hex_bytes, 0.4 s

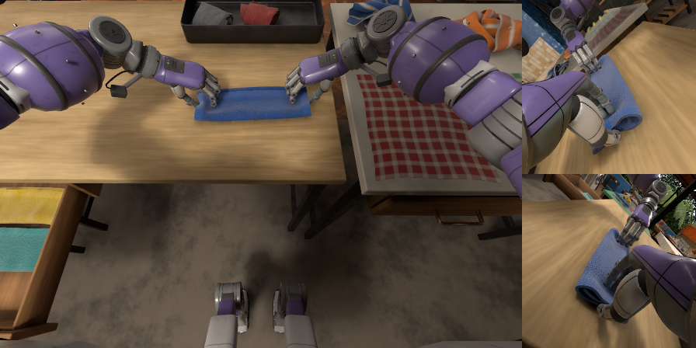R 109 466 425, -20 98 9, -98 -19 -8, 30, tips 15 25 124, 21 70 126, 4 70 125, -12 69 121. L -147 466 410, 19 98 11, -98 19 -3, 29, tips 15 -25 125, 21 -69 126, 4 -68 125, -13 -69 121. Base. Head 0 66. Camera 1286, 0 91 41, 100 0 0

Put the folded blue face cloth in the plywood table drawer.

7FF83A80D756800804D0C80182E8028007B37F78007BD8038007C48008017C580B8A88077FCDC68007BE8027FF85C7FF80084880280084E800800800800800800
